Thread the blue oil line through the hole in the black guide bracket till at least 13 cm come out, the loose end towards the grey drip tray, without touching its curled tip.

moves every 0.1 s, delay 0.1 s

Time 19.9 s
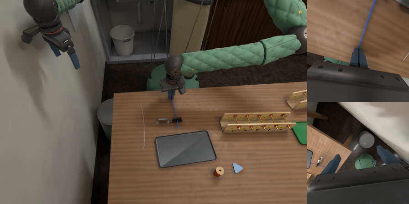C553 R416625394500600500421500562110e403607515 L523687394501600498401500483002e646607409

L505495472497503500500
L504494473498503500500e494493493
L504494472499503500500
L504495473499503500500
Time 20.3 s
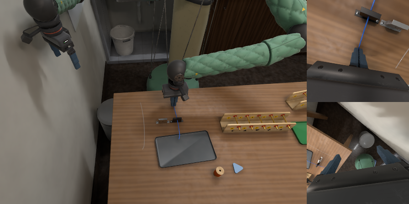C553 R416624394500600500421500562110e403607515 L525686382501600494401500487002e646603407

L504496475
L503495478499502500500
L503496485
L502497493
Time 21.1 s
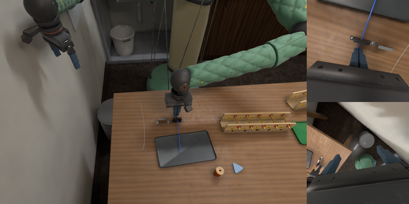C553 R416625394500600500421500562110e403607515 L527685369500600493400500491002e646600405

hold
hold
L500498501500500500514
hold
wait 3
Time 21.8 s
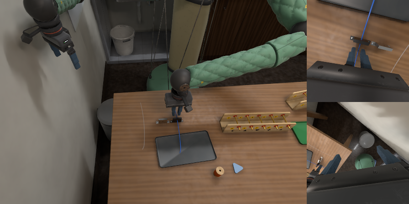C553 R416625394500600500421500562110e403607515 L527685369500600493400500491016e646600405

hold
L500494502500500500540
L500488502500500500540
L500476502500500500522
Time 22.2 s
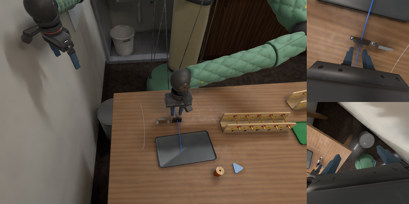C553 R416625394500600500421500562110e403607515 L527684369500600493400500491038e646600405

L499463503
L499455503
L499454504
L500462503
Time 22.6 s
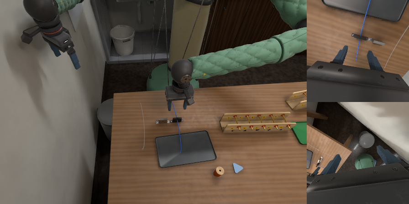C553 R416625394500600500421500562110e403607515 L527672370500600493400500491060e648596404

L500477502
L500489502
L500495501
hold
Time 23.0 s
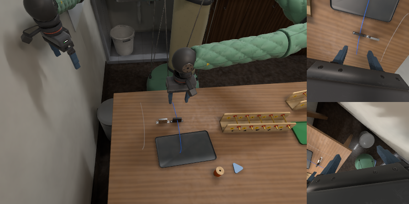C553 R416625394500600500421500562110e403607515 L527661370500600493400500491060e649592403

hold
L499498502
hold
hold
L499498502
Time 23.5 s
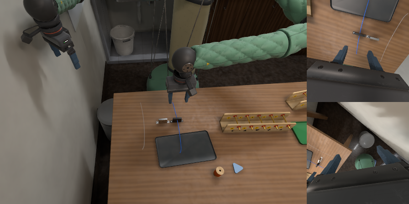C553 R416625394500600500421500562110e403607515 L527661370500600493400500491060e649592403

hold
hold
hold
hold
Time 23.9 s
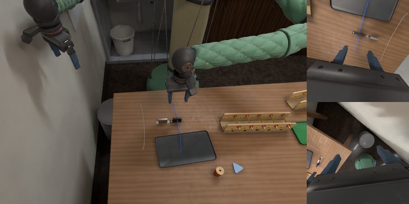C553 R416625394500600500421500562110e403607515 L526661370500600493400500491060e649592403

hold
hold
hold
hold
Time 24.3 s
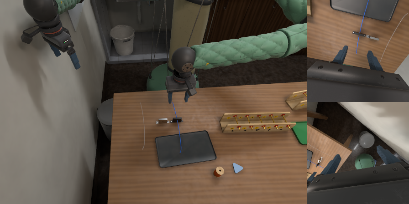C553 R416625394500600500421500562110e403607515 L526661370500600493400500491060e649592403

done
